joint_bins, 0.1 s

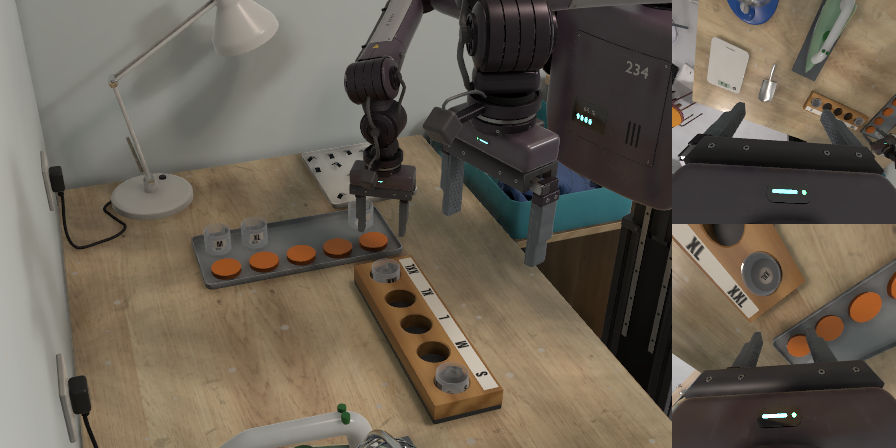R joints 100 99 -123 133 -73 -17 82, 266 -356 887, 0 1 -100, 64 -77 0, 63. L joints 144 6 -146 64 -85 66 122, 557 178 1270, 0 0 -100, 0 -100 0, 110. Torso joints 766. Base. Camera 1148 722 1774, -49 -68 -53, -81 59 -1

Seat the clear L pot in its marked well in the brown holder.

121 143 137 123 129 132 108 147 128 127 127 127 128 129 127 255 127 128 128 128
